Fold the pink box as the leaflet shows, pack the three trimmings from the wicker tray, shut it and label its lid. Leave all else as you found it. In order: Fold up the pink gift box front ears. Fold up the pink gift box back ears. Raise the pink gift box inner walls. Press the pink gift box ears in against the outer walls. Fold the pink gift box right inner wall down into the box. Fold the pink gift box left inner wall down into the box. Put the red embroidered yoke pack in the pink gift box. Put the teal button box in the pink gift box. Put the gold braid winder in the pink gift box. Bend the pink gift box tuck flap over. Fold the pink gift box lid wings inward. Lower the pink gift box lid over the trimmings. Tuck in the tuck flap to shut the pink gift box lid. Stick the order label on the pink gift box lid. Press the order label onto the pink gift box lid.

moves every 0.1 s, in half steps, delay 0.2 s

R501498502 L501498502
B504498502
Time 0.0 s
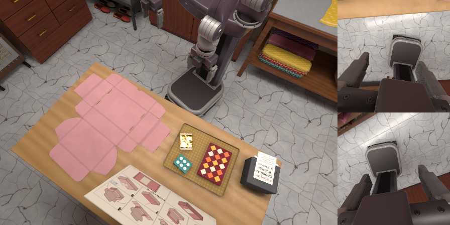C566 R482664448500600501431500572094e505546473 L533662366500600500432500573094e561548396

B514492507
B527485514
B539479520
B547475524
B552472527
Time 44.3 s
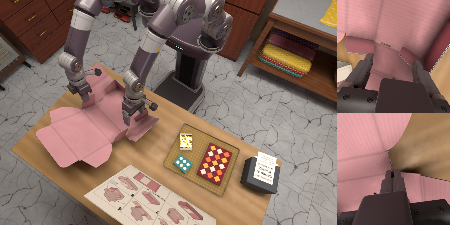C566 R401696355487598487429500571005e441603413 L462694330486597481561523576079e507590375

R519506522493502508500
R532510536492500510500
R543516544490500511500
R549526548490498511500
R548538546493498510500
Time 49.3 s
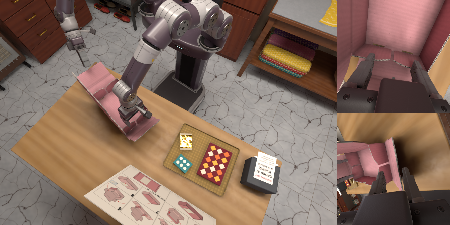C566 R400685398524574437449565557035e425585448 L462696331499600499570501572074e503598369

R481546511
R492534502
R497516499
hold
hold
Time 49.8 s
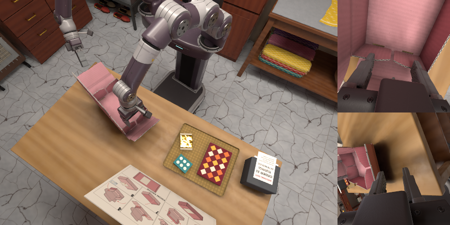C566 R393695404526572435450567555035e415595453 L462696331499600499570501571074e503598369

hold
hold
hold
R502498495
hold
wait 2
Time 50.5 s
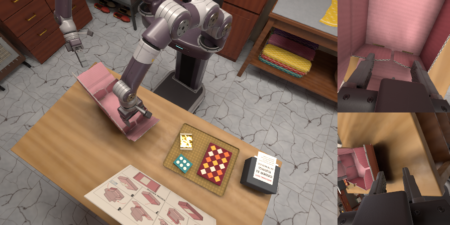C566 R393695404526572436450567555035e415595453 L462696331499600499570501571074e503598369

R516518486
R530532475500500500510
R531518472
R524488476499502503520
R527470472
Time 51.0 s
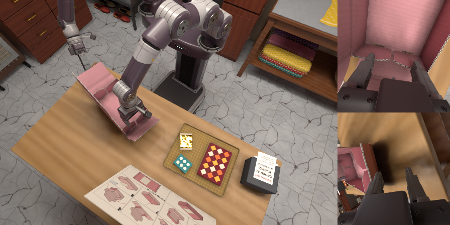C566 R397699400526572436450567555045e414597450 L462697331499600499570501571074e503598369

R539466460498502501523
R555470442498504501500
R567476430
R562488434499502503500
R552496445
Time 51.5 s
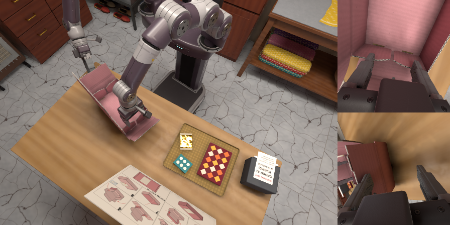C566 R409692387523572434451567556088e424589442 L462696331499600499570501571074e503598369

R544502453498500501500
R543504456499502503484
R540514457507500510500
R534524464517500517477
R525524473523500520500
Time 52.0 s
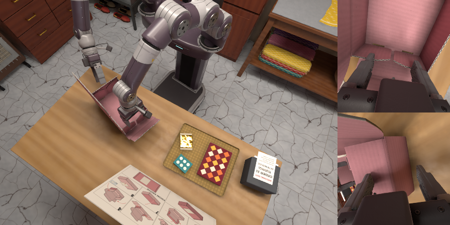C566 R420693375519573435449564557072e433588432 L462696331499600499570501571074e503598369

R520520482523500522497
R514512487526500523500
R507508492527500525500
R501506493526500528500
R499506494523500527500
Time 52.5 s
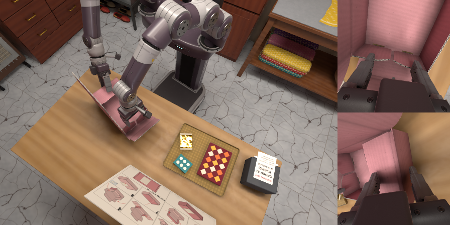C566 R425697370503588452439540569060e443586425 L462696331499600499570501571074e503598369

R497506495519500522500
R497506495512502516500
R498508496510502511500
R499508498510500511500
R499508498511500510500
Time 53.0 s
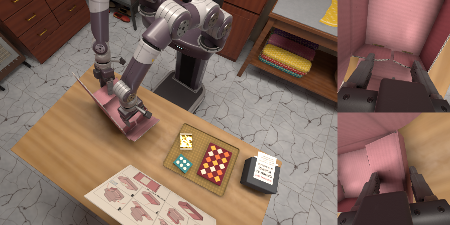C566 R424698369488593465434519573060e449586422 L462696331499600499570501571074e503598369

R499508498511500510500
R497506499509502509500
hold
hold
hold
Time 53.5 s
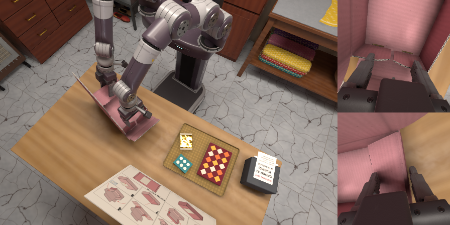C566 R424700369481594472433509574060e452587419 L462696331499600499570501571074e503598369

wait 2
R497500499
R497500499500500500497
R493506499500500509500e518532529
R490514498498502519500
R487522495494502525490
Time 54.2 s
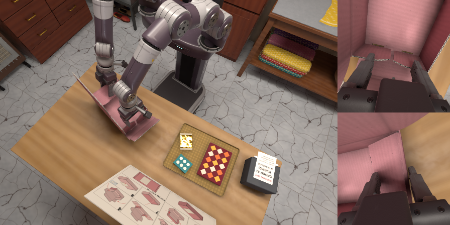C566 R424700369481594472433509574058e452587419 L462696331499600500570501571074e503598369

R483526492487502530500
R479528492483500530488
R477526498482498524500
R479520503489498514494
R486512504497500508500
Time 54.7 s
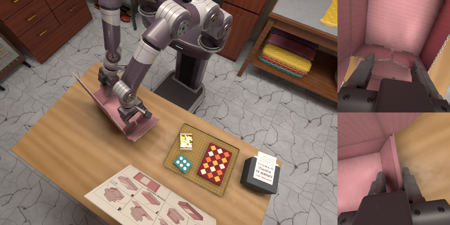C566 R419706369460584464433500574036e455595417 L462696331499600500570501571074e503598369

hold
R500502500
R500502500
R500502500500500500470
hold
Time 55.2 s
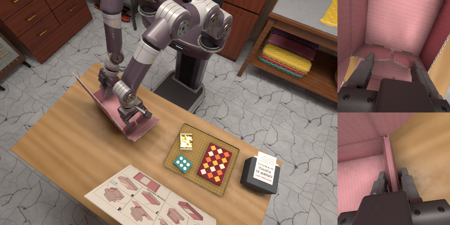C566 R417707369457582463433499574030e454597417 L462697331499600500570501571074e503598369

hold
hold
hold
hold
hold
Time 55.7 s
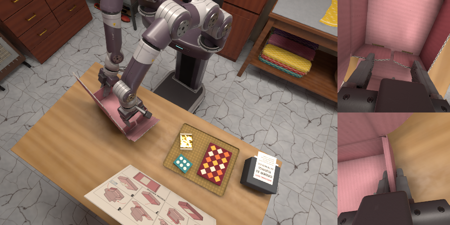C566 R417707369458582463433499574013e454597417 L462697331500600499570501571074e503598369

hold
hold
hold
hold
hold
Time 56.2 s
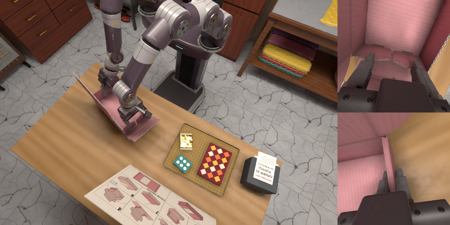C566 R417707369458582463433499574013e454597417 L462697331500600499570501571074e503598369

hold
hold
hold
R501508497503502503507
R503516497505502506500
